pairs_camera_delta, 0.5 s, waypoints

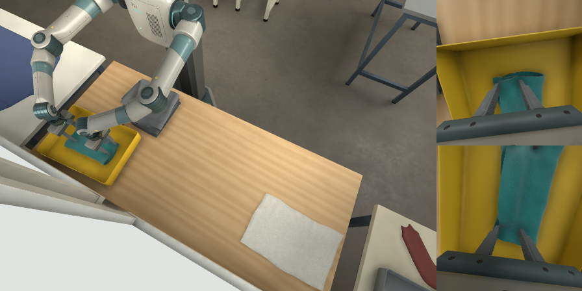R -798 -60 1267, -1 38 92, -38 85 -36, 54. L -598 14 1239, -1 38 92, -38 85 -36, 54. Base. Camera 1986, 1 -38 -92

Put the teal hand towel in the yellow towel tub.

R: position x=+2 y=-27 z=-52 rotation rx=-0.3 ry=+0.2 rz=+1.1 grip=+1 | L: position x=+1 y=-25 z=-55 rotation rx=+0.0 ry=+0.2 rz=+0.4 grip=+1 | base forward=+0 left=+0 turn_left=+0.0
